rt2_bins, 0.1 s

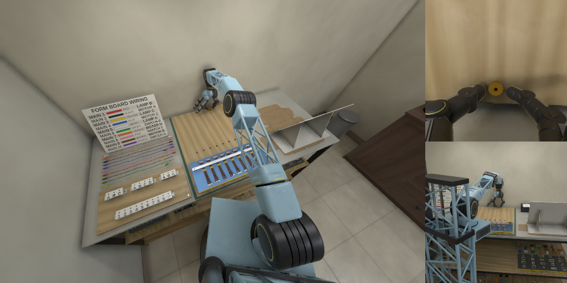R 939 342 42, 0 1 -100, -48 88 1, 32, tips 0 -29 176, 30 125 157, 0 26 178, -30 125 157. Base. Head 7 54. Camera 13 212 828, 59 7 -81, 12 -99 0

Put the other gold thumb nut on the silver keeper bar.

0 128 128 126 128 128 128 202 128 128 128 128 128 128 128 128 128 128 128 128 128 128 128 128 128
